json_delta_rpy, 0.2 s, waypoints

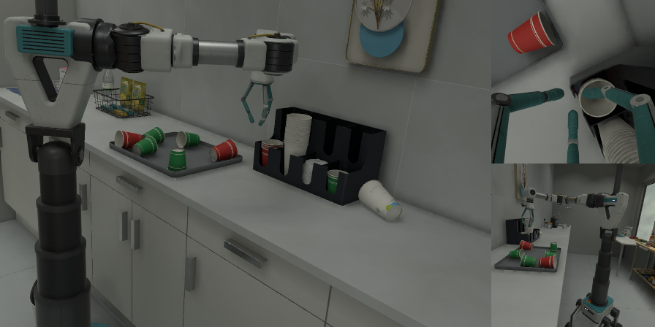R 474 -566 1091, 8 0 -100, -18 -98 -1, 30, tips 0 -22 199, 19 11 200, -18 11 199. Base. Camera -1255 -538 1486, 95 0 -31, 3 -100 8

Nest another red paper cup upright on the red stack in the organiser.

{"arm": {"position": {"x": 46.6, "y": 47.6, "z": 3.4}, "rotation": {"roll": 6.5, "pitch": 8.8, "yaw": -3.0}, "thumb": {"thumb_x": 0.0, "thumb_y": -0.1, "thumb_z": 0.0}, "index": {"index_x": 0.1, "index_y": 0.2, "index_z": 0.0}, "middle": {"middle_x": -0.2, "middle_y": 0.0, "middle_z": -0.1}}}
